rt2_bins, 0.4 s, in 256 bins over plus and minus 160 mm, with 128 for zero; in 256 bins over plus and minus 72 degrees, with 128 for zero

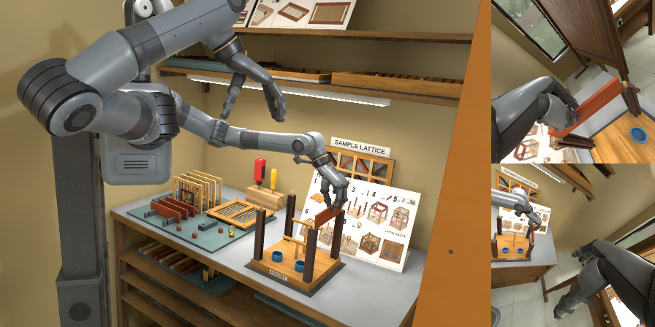R 301 -241 1441, 0 0 -100, 100 0 0, 96, tips 17 -13 122, 29 106 123, 6 107 125, -18 107 121. L 661 32 1092, 3 -2 -100, -59 81 -3, 1, tips 17 -38 123, 24 -56 125, 6 -55 124, -13 -37 61. Camera 94 -1093 1588, 22 93 -29, 98 -21 6

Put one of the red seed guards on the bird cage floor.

0 128 128 128 128 128 128 0 128 128 128 128 128 128 128 128 128 128 128 128 128 128 113 128 128 128 254 128 128 128 128 128 128 128 128 128 128 128 128
